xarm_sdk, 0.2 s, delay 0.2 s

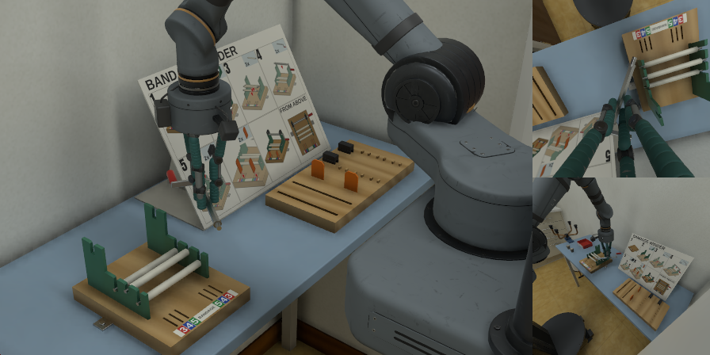R 563 -44 125, -1 0 -100, -42 91 0, 17. Base. Camera -183 723 766, 54 -68 -49, -78 -62 0
arm.set_servo_cartesian([563.2, -44.5, 124.9, 179.8, -0.3, -155.1])
arm.set_gripper_position(115)
base.move(0.0, 0.0, 0.0)

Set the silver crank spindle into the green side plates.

arm.set_servo_cartesian([581.0, -4.8, 145.1, 179.9, -0.5, -173.1])
arm.set_gripper_position(0)
base.move(-0.1, 0.0, 0.0)
